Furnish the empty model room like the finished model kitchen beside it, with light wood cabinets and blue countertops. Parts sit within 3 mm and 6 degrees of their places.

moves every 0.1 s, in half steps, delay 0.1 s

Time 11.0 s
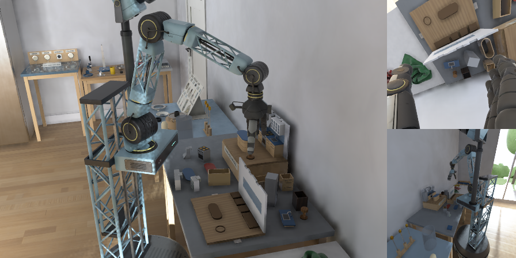C523 R555667603499600500530500595152t500408676i530590678m500590678r470590678e459558654

hold
R500498500
R500492500e500492500
R500484500e500484500
R500478500e500476500
R500472500e500470500
R500464500e500462500
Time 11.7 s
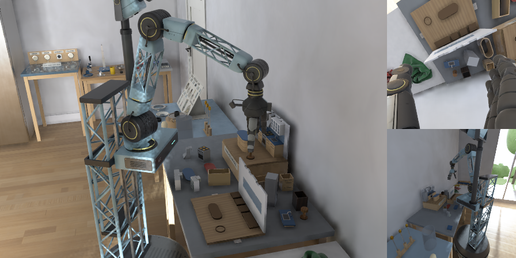C523 R555664603499600500530500595152t500408676i530590678m500590678r470590678e459555654

R500456500e500458500
R500450500e498456500
R500444500e496456503
R500450500e498456502
R500454500e500456500
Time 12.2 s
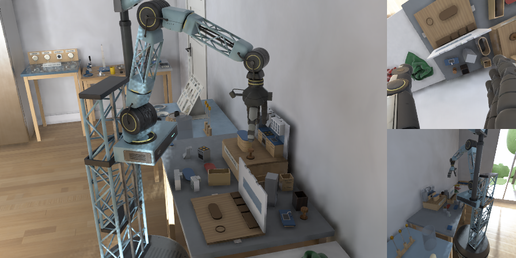C523 R555652603499600500530500595152t500408676i530590678m500590678r470590678e459544654

R500458500e500456500
R500458500e500456500
R498458502e500456500
R500456500e500456500
R500456500e500456500
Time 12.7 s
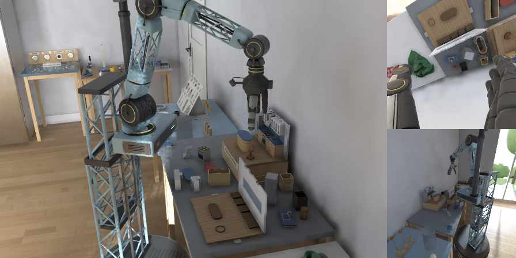C523 R555641603499600500530500595152t500408676i530590678m500590678r470590678e459533654

R500456500e500456500
R500458500e500456500
R500458500e500456500
R500456500e500456500
R500456500e500456500
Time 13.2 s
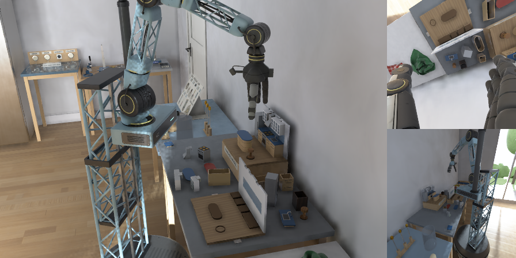C523 R555630603499600500530500595152t500408676i530590678m500590678r470590678e459522654

R500458500e500456500
R500456500e500456500
R500456500e500456500
R500456500e500456500
R500456500e500456500
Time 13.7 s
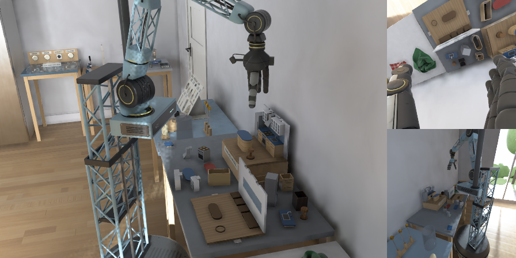C523 R555618603499600500530500595152t500408676i530590678m500590678r470590678e459510654

R500456500e500456500
R500454500e500456500
R498458500e500456500
R500456500e500456500
R500456500e500456500
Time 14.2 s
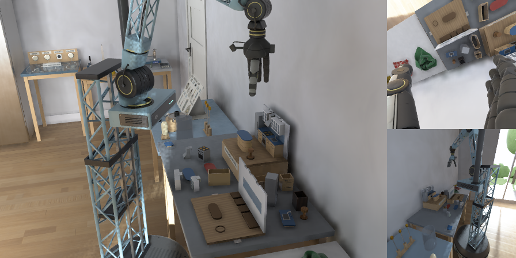C523 R555607603499600500530500595152t500408676i530590678m500590678r470590678e459499654

R500456500e500456500
R500458500e500456500
R500456498e500456500
R500454498e500456500
R500456500e500456500
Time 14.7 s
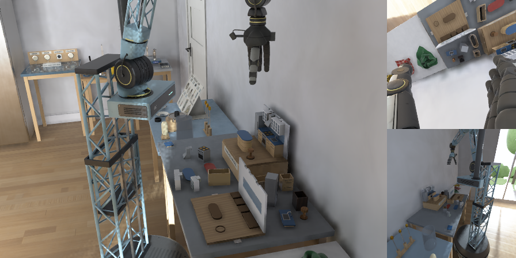C523 R555596603499600500530500595152t500408676i530590678m500590678r470590678e459488654

R500456500e500456500
R500458500e500456500
R500456500e500456500
R500460500e500456500
R500464500e502456498
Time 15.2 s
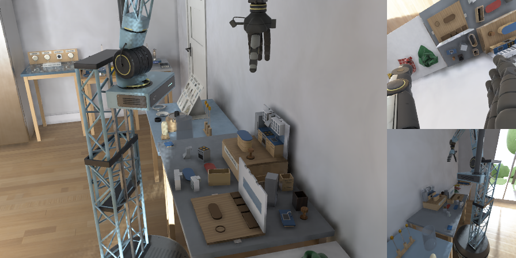C523 R555584603499600500530500595152t500408676i530590678m500590678r470590678e459476654

R500472500e502460498
R500478500e502472500
R498486500e500486500
hold
R500496500
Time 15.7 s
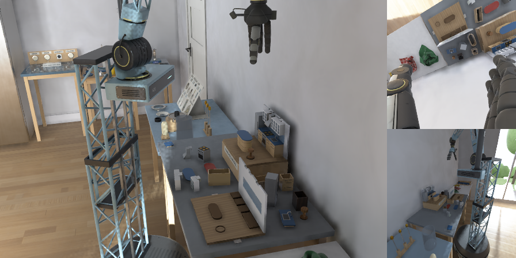C523 R555578603499600500530500595152t500408676i530590678m500590678r470590678e459468654

hold
hold
hold
B499500499
B494500492
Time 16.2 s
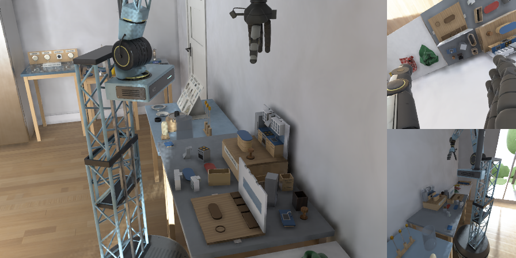C523 R555577603499600500530500595152t500408676i530590678m500590678r470590678e459468654

B484500479
R494498499 B471501463
R489496498 B460502449
B452503439
R496498499 B447503434
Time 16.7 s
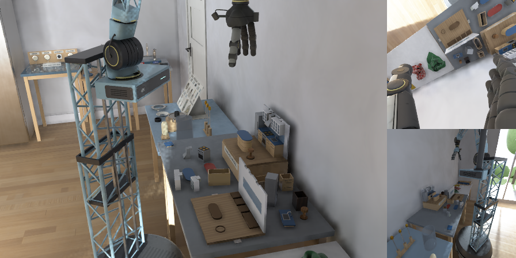C523 R533577591499600500541500591152t500408676i530590678m500590678r470590678e447468653

B444503432
B445503432
B449503435
B455503443
B464502456
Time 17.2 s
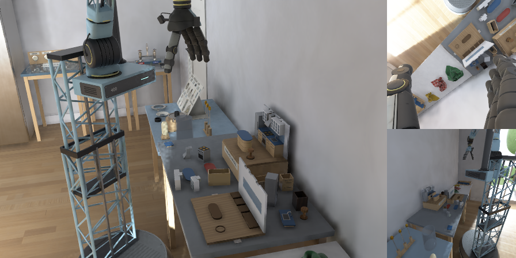C523 R483577577500600501562500579152t500408676i530590678m500590678r470590678e415468657

R506500501 B476501471
B489501487
R510502500 B499500493
B508500489
B516500478
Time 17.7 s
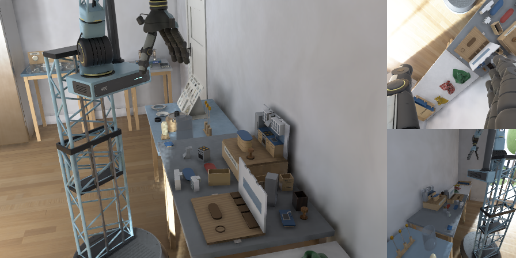C523 R469577575500600501567500574152t500408676i530590678m500590678r470590678e403468661

R497500496 B523500468
R497500494 B529499458
B535499450
R497500496 B541498443
B546498437
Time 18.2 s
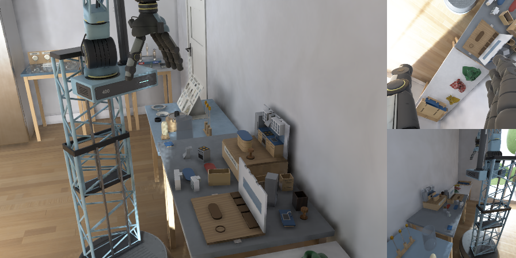C523 R460577553500600501576500564152t500408676i530590678m500590678r470590678e406468649

B551497430
B554497426
B557496422
R498500498 B558496420
B560495418
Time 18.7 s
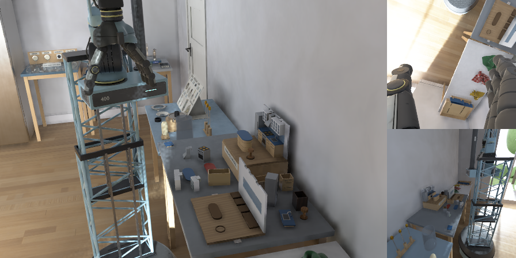C523 R437577515500600501590500543152t500408676i530590678m500590678r470590678e409468623

B560495419
B559495421
B556496424
B554496427
B551496432
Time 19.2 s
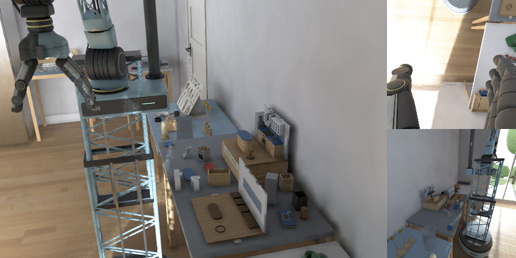C523 R401578481500600501599500515152t500408676i530590678m500590678r470590678e405468592

B547497438
R500500500 B541497446
B535498453
B529498461
R503498504 B523499471
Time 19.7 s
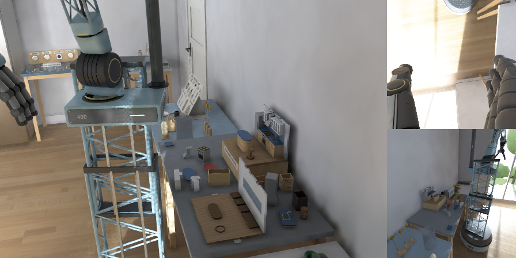C523 R369578464500600501600500495152t500408676i530590678m500590678r470590678e395468571

B516499479
B509499489
R505498503 B503499496
B500499504
B499499510
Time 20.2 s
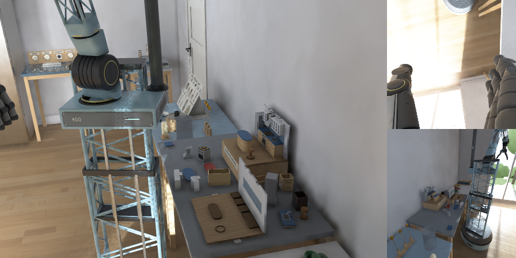C523 R362577460500600501600500490152t500408676i530590678m500590678r470590678e392468564

B499499517
B499499523
B500499529
B500499534
B500499540
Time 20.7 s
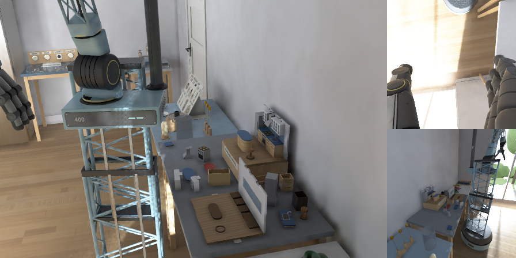C523 R374577458500600501600500498152t500408676i530590678m500590678r470590678e395468564

R502500500 B499499546
B499499552
B499499556
R502500500 B500499560
B500499564
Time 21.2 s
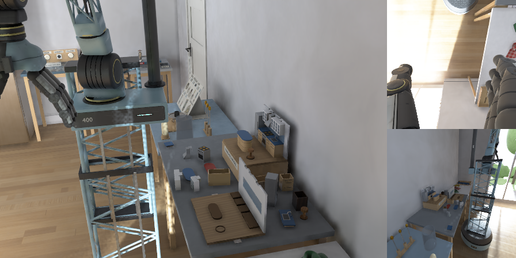C523 R406577455500600501598500518152t500408676i530590678m500590678r470590678e406468563

B499499569
B499499572
B499499575
B500499578
B500499580
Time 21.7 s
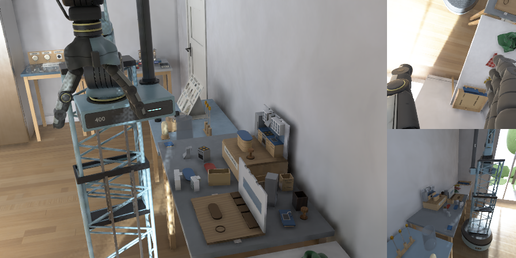C523 R443577459500600501592500540152t500408676i530590678m500590678r470590678e416468564

B500499582
B499499584
R500498502 B499499585
B500499585
R500500500 B500499585
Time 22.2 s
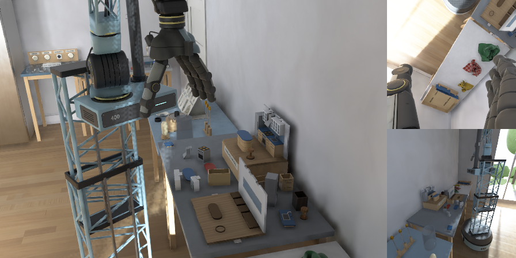C523 R491577480499600501574500567152t500408676i530590678m500590678r470590678e433468571

B500498586
B500498585
B500498583
B500498581
B500498579
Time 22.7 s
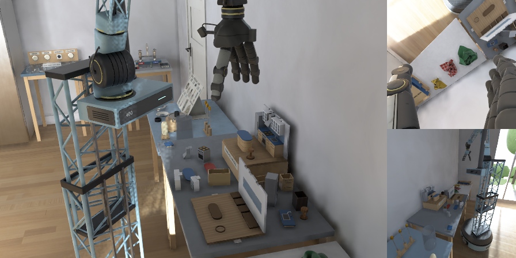C523 R527577512499600501550500586152t500408676i530590678m500590678r470590678e444468582

B500498577
B500498575
B500498571
B501498567
B501498563
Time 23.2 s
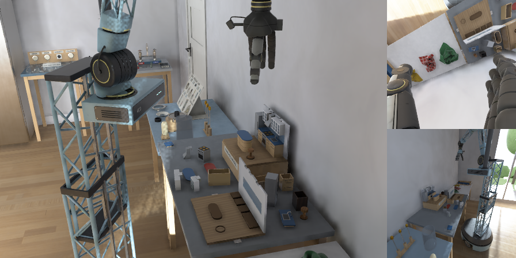C523 R547577544499600500528500596152t500408676i530590678m500590678r470590678e450468591

B501498560
R500500498 B501498555
B501498549
B501497545
B501497540
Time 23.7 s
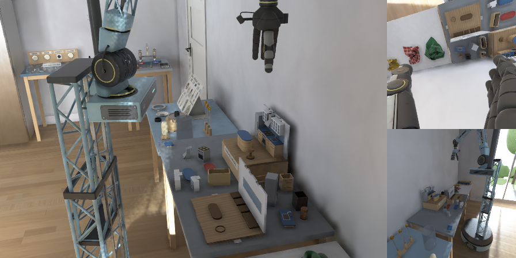C523 R558577573499600500509500600152t500408676i530590678m500590678r470590678e453468601

B502497534
B502497528
R500500498 B501497523
B501497517
R497498496 B501497509
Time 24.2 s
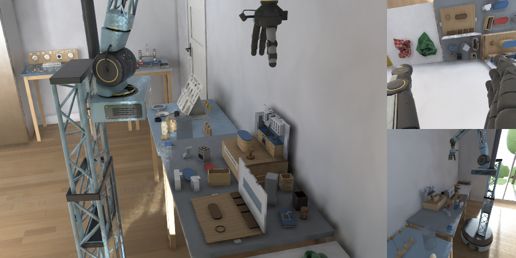C523 R562577591499600500498500600152t500408676i530590678m500590678r470590678e454468607

R499500496
hold
hold
hold
B500500500
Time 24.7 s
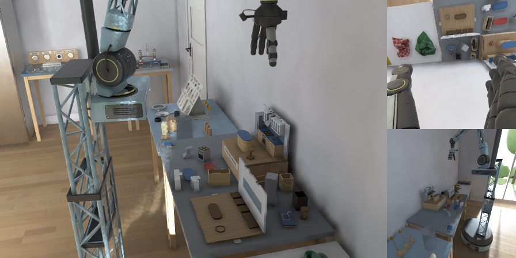C523 R562577591499600500497500600152t500408676i530590678m500590678r470590678e455468607

Ri500503499r500503499
Ri500512494r500512494
Ri500520490r500520490
Ri500528483r500528483
Ri500522485r500522485
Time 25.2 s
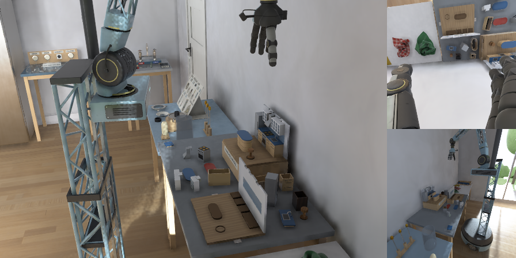C523 R562577591499600500497500600152t500408676i530605671m500590678r470605671e455468607

Ri500513490r500513490
Ri500507494r500507494
hold
hold
R497508505500498500500t500504500m500496500
R494522511498494502500t500507500m500493500
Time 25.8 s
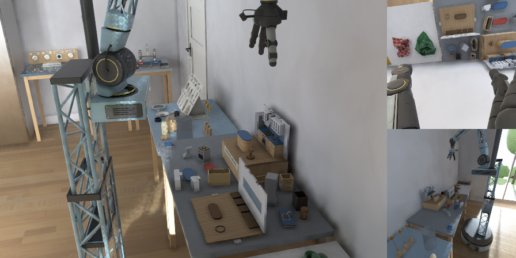C523 R562577591499600500497500600152t500407676i530625657m500590678r470625657e455468607

R490538524498490502500t500510500m500490500
R488554533499488504500t500511500m500490500
R483570542497484505500t500503501i500499501m500494502r500499501
R479584549495480505500t500513503i500496503m500478504r500496503
R478592555495476507500t500498499i500500499m500499499r500500499
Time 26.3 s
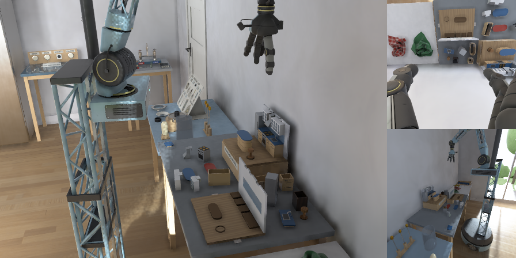C523 R559589597496600498488501599135t500419677i530625657m500577679r470625657e457469608

R476594557495476507500t500501499i500501499r500501499
R478594557495476505500m500507498
R476594555495476505500t500511501i500497503m500483501r500497503
R476592557495476505500t500501499i500501500m500502499r500501500
R476594557495478505500i500501499r500501499
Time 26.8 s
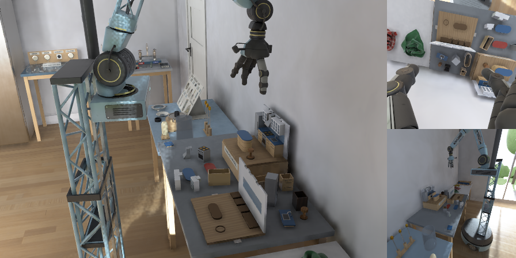C523 R553613612492599492467505594126t500422677i530624658m500571679r470624658e468472610

R476594557495478505500
R476594555495476505500m500505499
R476592555495476505500i500502498r500502498
R476594557494476503500
R476594557492476503500
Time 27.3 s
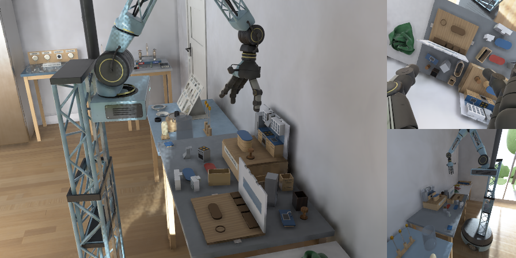C523 R547637626489598485448507585131t500422676i530622659m500576678r470622659e483480616

R474594558492476503500
R476592557494476503500
R474592558494476501500
R474592556494476501500
R474594558492476501500
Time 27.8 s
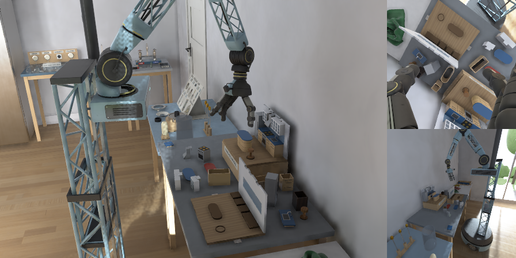C523 R541661640490597476430510571131t500422676i530622659m500576678r470622659e499492631

R474594558492476501500
R474594558492476501500
R474592558494476501500e524572605
R474592558494476501500
R474594558492476499500
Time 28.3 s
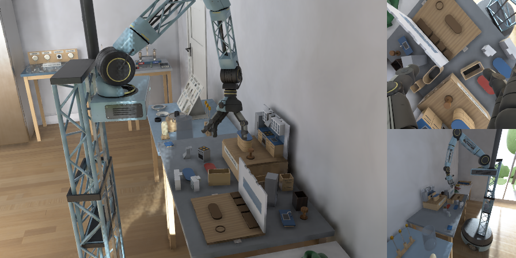C523 R534686655494595468417513554131t500422676i530622659m500576678r470622659e510510655

R474594558492476499500
R474594556494476499500
R474594556494476499500
R473594552494476499500
R475596551494476499500
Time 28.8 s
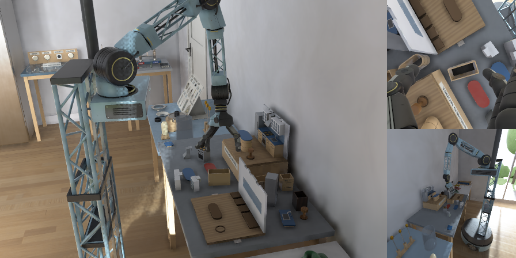C523 R528710669501592461407515534131t500422676i530622659m500576678r470622659e510533682

R478588547496480499500
R484576535496484499500
R491560520498490498500
R495546507
R498526500
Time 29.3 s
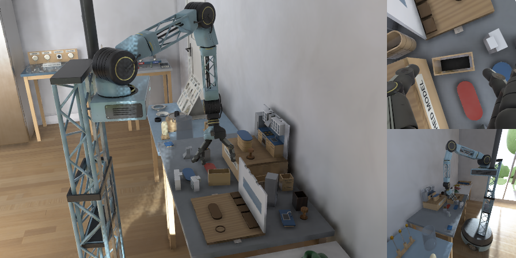C523 R523732679508590457403517518131t500422676i530622659m500576678r470622659e506554701

R500510500
hold
hold
R502498498504508499500t500503500m500498500
R501496496508518499500t500506500m500494500
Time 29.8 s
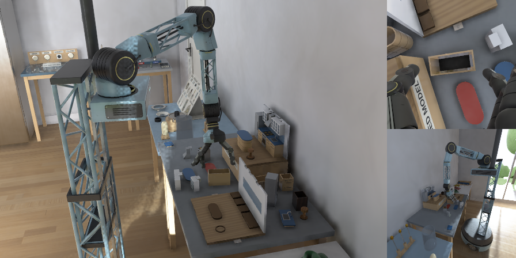C523 R523735679508590457403517518131t500422676i530622659m500576678r470622659e505557702

R503494493514532499500t500510500m500491500
R502494491520542498500t500510500m500489500
R506494489524552496500t500508500m500489500
R504494487527558493500t500506500m500489500
R504494487527562491500t500505500m500488500
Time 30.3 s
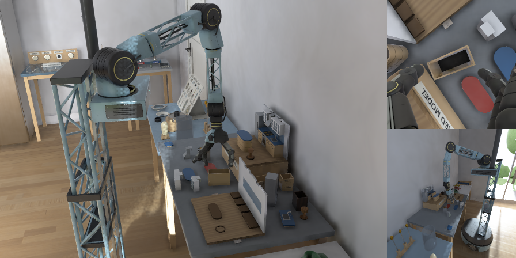C523 R524734678499595468413515548109t500432676i530622659m500564678r470622659e513553692

R502492487526562489500t500507500m500488500
R500494488526562485500t500508500m500488500
R498494488523560483500t500509500m500489500
R498494490521560480500t500509500m500495500
R500494490518558478500t500509500m500496500
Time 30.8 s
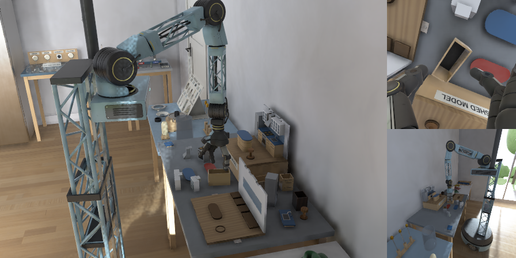C523 R524733676500600491454508588083t500441676i530622659m500547678r470622659e515548686

R498496490514550479500t500509500i500502498r500502498
R499496492511540482500t500504500
R499498494506530487500t500505500
R497498496504520489500t500505500i500503497r500503497e484506521
R498500498501510494500i500503498m500493499r500503498
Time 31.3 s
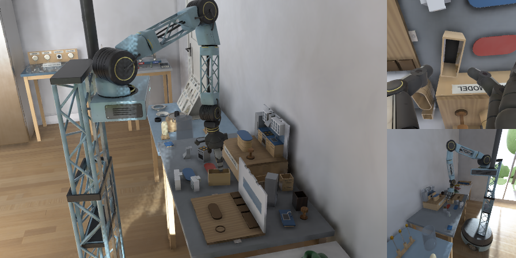C523 R524732674515599500495501600070t500450676i530621660m500543678r470621660e508549696

Rt500501500i500503497m500499500r500503497
R502500500500500500500t500501500i500503497m500499500r500503497
Rt500501500m500503501
hold
R498502500m500502500
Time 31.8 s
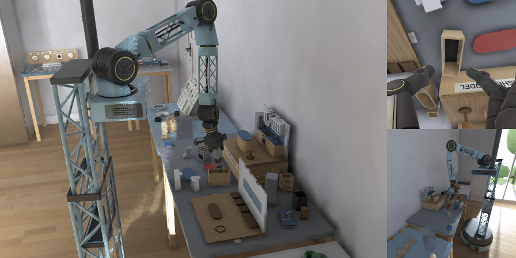C523 R524732674517598500500500600064t500454676i530624657m500541678r470624657e507550697

R498518500
R498534500
R500548498
R500550498
R500544498
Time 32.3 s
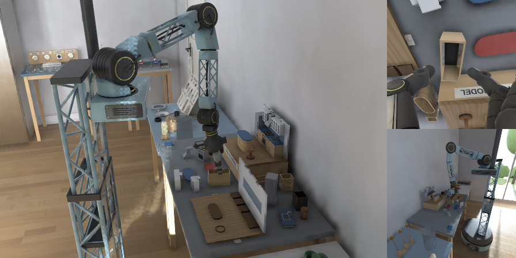C523 R524738674517598500500500600066t500454676i530624657m500543678r470624657e509556698

R498532500
R500516500
R500506500
hold
hold
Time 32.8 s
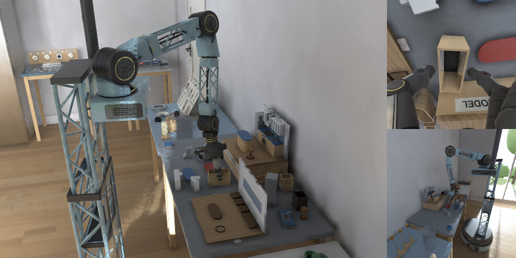C523 R524745674517598500500500600066t500454676i530624657m500543678r470624657e510564700

Rt500502500m500498500
Rt500505500m500495500
Rt500505500
Rt500505500m500495500
Rt500505500m500495500
Rt500505500m500495500
Rt500506500m500495500
